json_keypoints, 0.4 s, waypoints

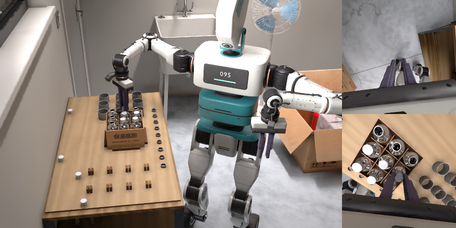R 176 -510 162, 0 0 -100, -50 -87 0, 25. L 363 239 207, 0 0 -100, 36 -93 0, 20. Base. Camera 1654 373 1145, -79 -33 -51, -39 92 0
{"right": {"points": [175.8, -510.6, 282.4, 187.1, -490.5, 162.4, 164.6, -530.0, 162.3]}, "left": {"points": [362.6, 239.8, 326.5, 369.7, 220.9, 206.6, 355.5, 258.1, 206.5]}, "base": [0.0, 0.0, 0.000]}

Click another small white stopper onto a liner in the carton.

{"right": {"points": [175.8, -511.4, 264.2, 179.2, -500.7, 144.3, 169.3, -518.0, 144.2]}, "left": {"points": [362.9, 238.8, 326.2, 370.0, 220.1, 206.3, 355.8, 257.2, 206.2]}}
